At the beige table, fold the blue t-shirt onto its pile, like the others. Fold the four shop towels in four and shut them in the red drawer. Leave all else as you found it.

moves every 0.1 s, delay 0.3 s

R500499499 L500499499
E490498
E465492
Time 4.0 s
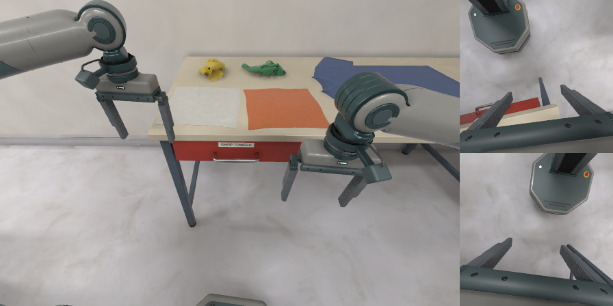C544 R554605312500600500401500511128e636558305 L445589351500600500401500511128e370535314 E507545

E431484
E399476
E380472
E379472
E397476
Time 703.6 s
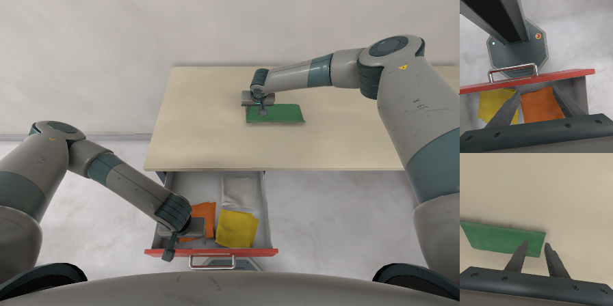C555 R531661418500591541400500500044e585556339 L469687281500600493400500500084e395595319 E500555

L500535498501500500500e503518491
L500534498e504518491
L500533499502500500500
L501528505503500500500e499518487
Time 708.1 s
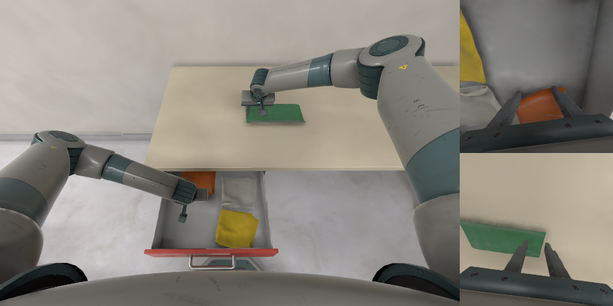C555 R531661418500591541400500500044e585556339 L466709331500595530400500500081e394600315 E500555

hold
hold
hold
L501496494
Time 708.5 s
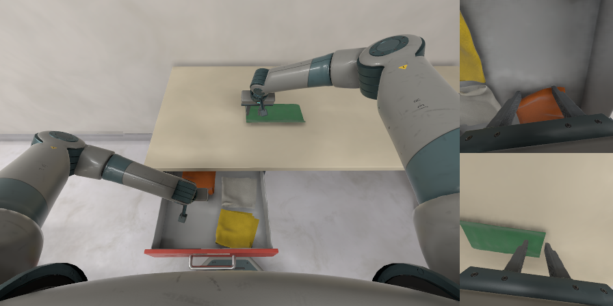C555 R531661418500591541400500500044e585556339 L466709331500595531400500500081e394600315 E500555

L501493489500499500496
L501485484500500500500
L500477483499501500496e494490502
L498463485498504501497e491477507
L497452488496508501497e488465511
L497444492495512501500e485455513
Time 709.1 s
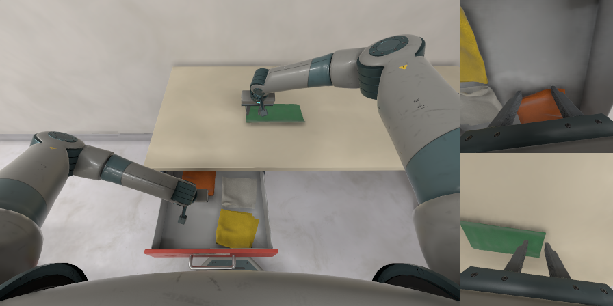C555 R531661418500591541400500500044e585556339 L466708329500595531400500499077e394600315 E500555

L496441494495515500494e483449512
L495443497496517500500
L494446500498518499497
L492451505501520499500
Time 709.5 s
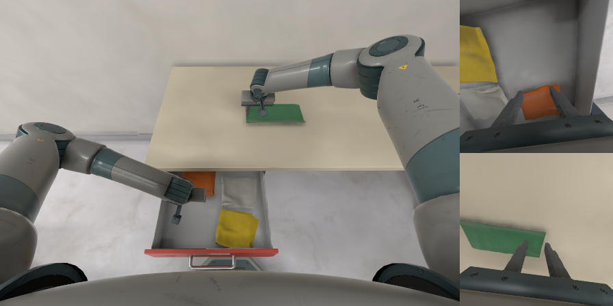C555 R531661418500591541400500500044e585556339 L466695325502596528400500506070e390592317 E500555

L491454509503522498497e475451495
L489457513506524498500
L489459517507525497497e467459482
L488460519508525496500e463465474
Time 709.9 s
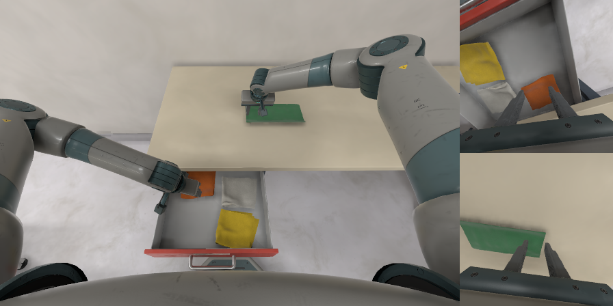C555 R531661418500591541400500500044e585556339 L464678325507597525403501524064e383576319 E500555

L488461520508525496497e461473468
L488461520509524495500
L488462520509523495500
L488462520509521493500e466478462
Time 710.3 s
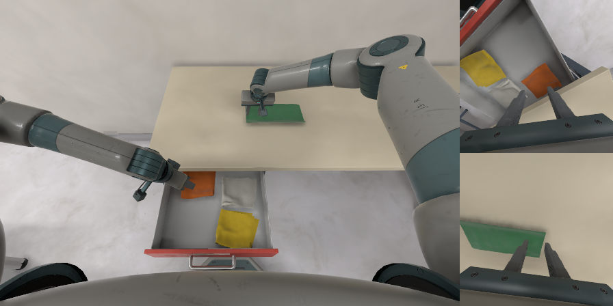C555 R531661418500591541400500500044e585556339 L460666330517595528413501548058e374564314 E500555

L488463520509520492496e466480460
L488464521509520489500e467484457
L488465521510520488500e469487458
L488466522510519486500e473491460
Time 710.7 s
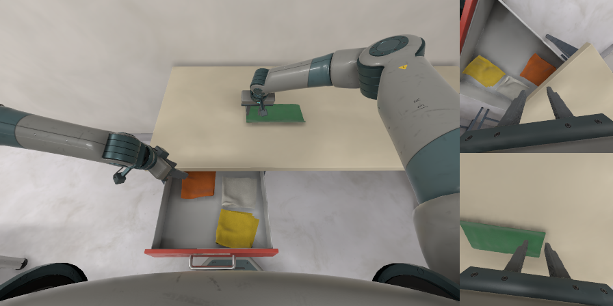C555 R531661418500591541400500500044e585556339 L456654336529591530427500569055e362555303 E500555

Re497501500 L489467522510518485497e479491465
Re498501500 L490469521509516485500e485490474
L491472520509514486500e489496479
L492474519508512487500e490506482
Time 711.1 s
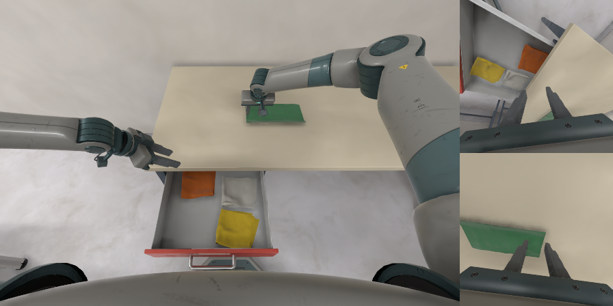C555 R531661418500591541400500500044e585556339 L453644343546584530443501582051e353551290 E500555

Re498502500 L492474519507511486500e491519481
L493473519507512485497e492528482
L493471519507513484500
L494469519507514482500
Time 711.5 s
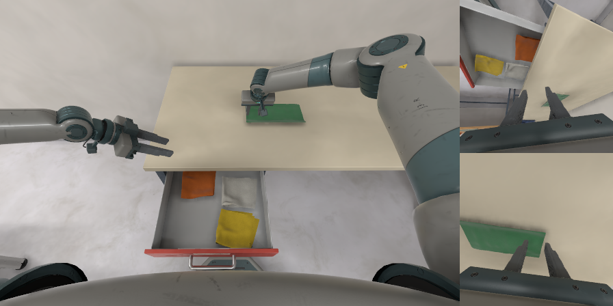C555 R531660418500591541400500500044e585556339 L449636349562573528458501591048e348549281 E500555

L494467520506514481500
L495467520506514479500
L496467520506513478500e509531511
L496468519505513478497e513535516
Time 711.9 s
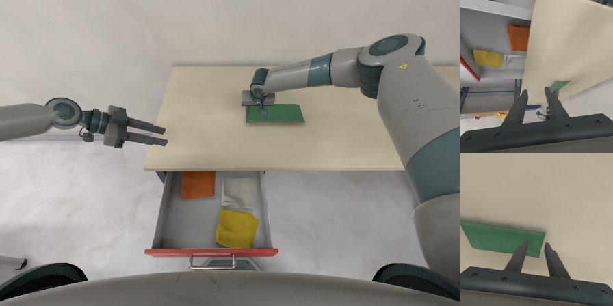C555 R531661418500591541400500500044e585556340 L447628355576561523470501595045e346557277 E500555

L496470517504512478500e515536517
L497473515503510480500e517536519
L498479512502508483500e516531517
L499484509501506487500e514526514
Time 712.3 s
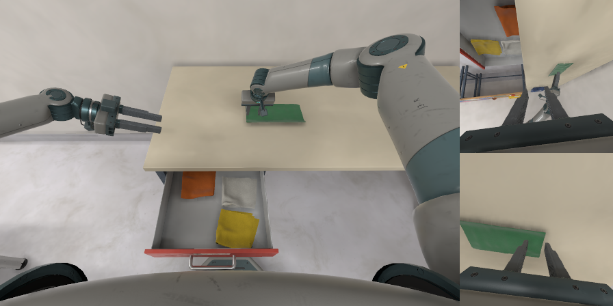C555 R531661418500591541400500500044e585556339 L445619361589542514484501599042e348565278 E500555

L500490505e511518512
hold
L501497500
L501498499501500499500
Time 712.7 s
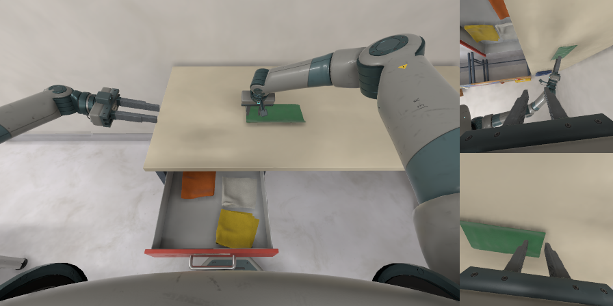C555 R531661418500591541400500500044e585556339 L443612366597524506494500600042e352575283 E500555

L501498499
hold
hold
R501501500
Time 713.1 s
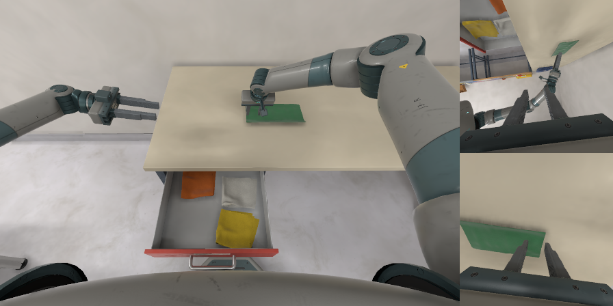C555 R531661418500591541400500500044e585556339 L443611367598521504496500600042e353577284 E500555

R502504502
R503510505499500500500
R504516508499500500497
R504520508
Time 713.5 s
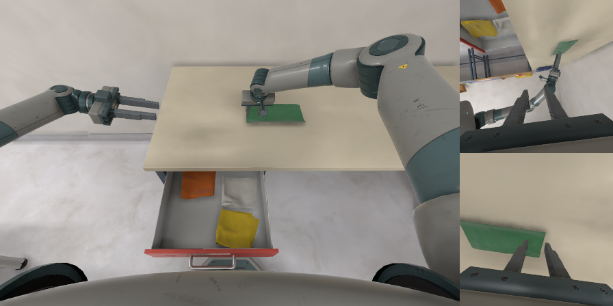C555 R531661418500591541400500500044e585556339 L443611367598520504496500600042e353577284 E500555

R504523507
R503524506
R503525504
R502522503
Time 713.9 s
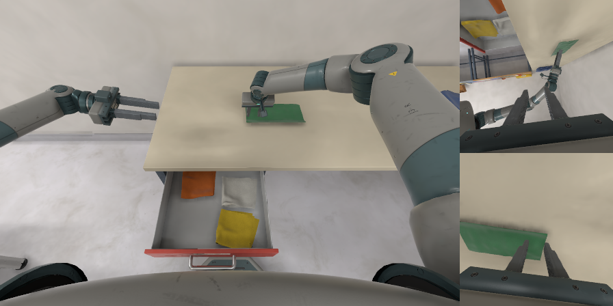C555 R532666420500592540400500500041e583560339 L443611367598520504496500600042e353577284 E500555

R502518501
R501511500
R501506499
hold
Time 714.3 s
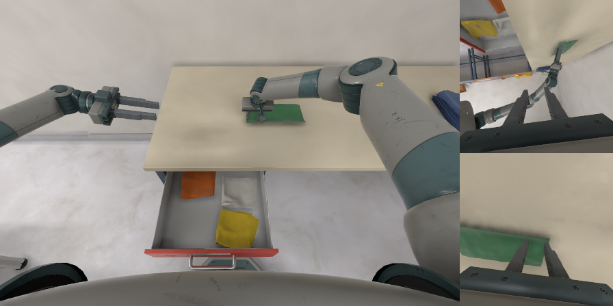C555 R532673422500592540400500500041e580567339 L443611367598520504496500600042e353577284 E500555

hold
hold
R501500499
R501501499
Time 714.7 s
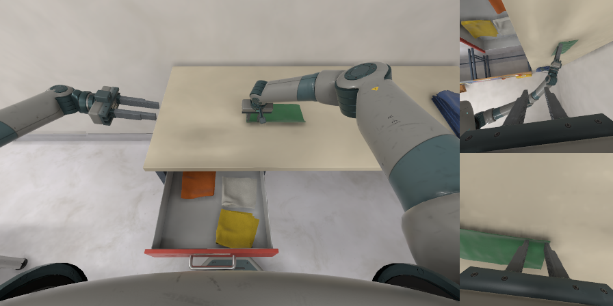C555 R532676422500592540400500500041e579569339 L443611367598520504496500600042e353577284 E500555

R501502500
R501502500
R501503500500500501492
R501503500 L501499499
R501504500
R501503500500500500500
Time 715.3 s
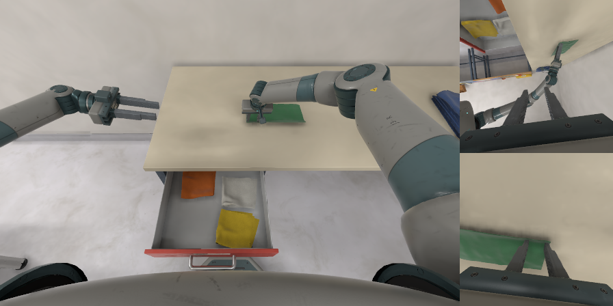C555 R532676423500591540400500500041e579570339 L443611367598520504496500600042e353577284 E500555

R501503499500500500495
hold
hold
hold
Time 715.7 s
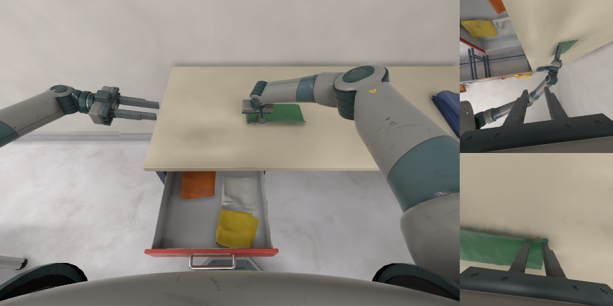C554 R532677423499591540400500500033e579571339 L443611367598520504496500600042e353577284 E500555

R502503498500500499493
hold
hold
hold
R502504498500500500494
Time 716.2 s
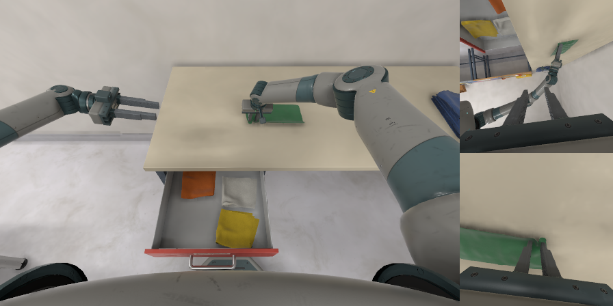C554 R532677423499591541400499500021e579571339 L443611367598520504496500600042e353577284 E500555

hold
hold
hold
R502503497499500500494
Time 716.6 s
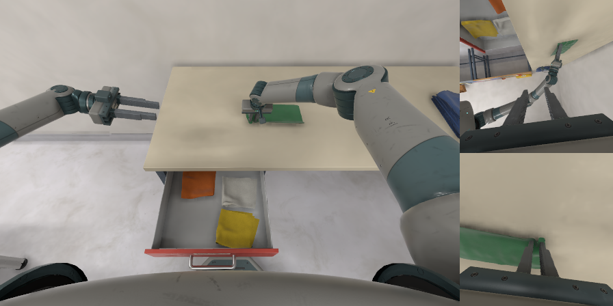C554 R532677423500591541400500500016e579571339 L443611367598520504496500600042e353577284 E500555

R502504497
R502504497499500499497
hold
hold
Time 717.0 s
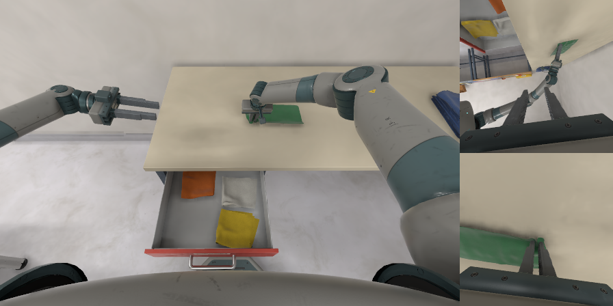C554 R532677424499591541400499499010e579571339 L443611367598520504496500600042e353577285 E500555

hold
hold
hold
hold
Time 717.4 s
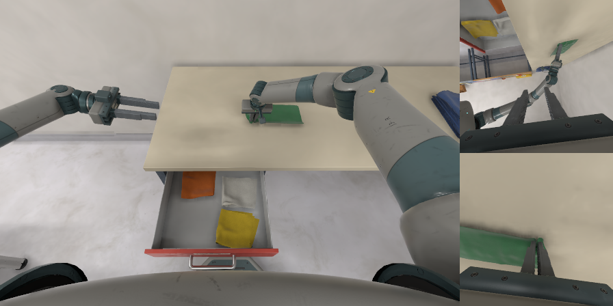C554 R532677423500591541400500499006e579571339 L443611367598520504496500600042e353577284 E500555

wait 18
R503505497
hold
hold
R502504497
hold
hold
hold
hold
hold
hold
hold
hold
hold
hold
hold
hold
hold
hold
hold
hold
R503505497
hold
hold
R502504497
hold
hold
hold
R502505497
hold
R502504497
hold
hold
hold
R502497498500500500500
R503494497
R504486496
R505477496500500500495
R507466495499500500500
